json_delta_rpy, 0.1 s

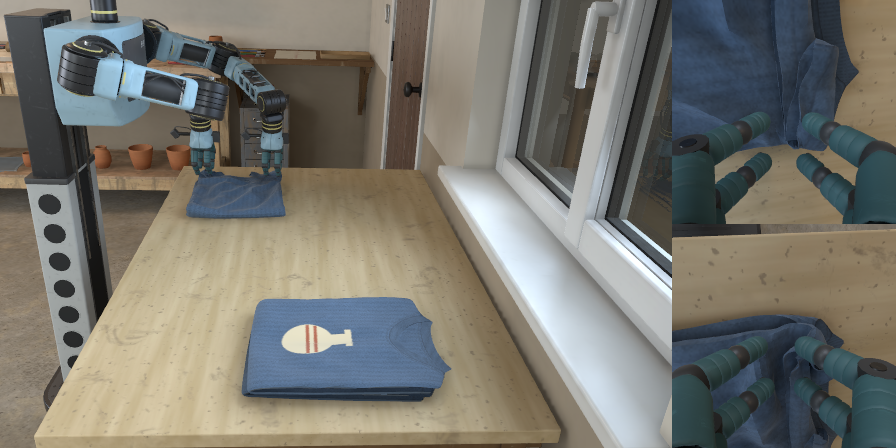R 238 196 840, 0 16 -99, 4 99 16, 19, tips 19 -20 130, 19 16 129, -19 16 129, -19 -16 129. L 445 202 839, 0 16 -99, 4 99 16, 23, tips 18 21 130, 19 -18 129, -19 -18 130, -19 18 129. Base. Camera 556 -1543 1450, 5 91 -41, 100 -4 3

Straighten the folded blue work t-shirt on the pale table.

{"right": {"position": {"x": 0.5, "y": -2.2, "z": -0.6}, "rotation": {"roll": -0.4, "pitch": 0.0, "yaw": 0.0}, "grip": 0.18, "thumb": {"thumb_x": 0.0, "thumb_y": -3.3, "thumb_z": 1.6}, "index": {"index_x": 0.0, "index_y": 8.0, "index_z": 2.4}, "middle": {"middle_x": 0.0, "middle_y": 9.4, "middle_z": 3.4}, "ring": {"ring_x": 0.0, "ring_y": -9.5, "ring_z": 3.4}}, "left": {"position": {"x": 0.0, "y": -2.8, "z": -0.8}, "grip": 0.19, "thumb": {"thumb_x": 0.0, "thumb_y": 2.5, "thumb_z": 2.0}, "index": {"index_x": 0.0, "index_y": -8.0, "index_z": 3.7}, "middle": {"middle_x": 0.0, "middle_y": -8.4, "middle_z": 3.7}, "ring": {"ring_x": 0.0, "ring_y": 8.3, "ring_z": 3.7}}}
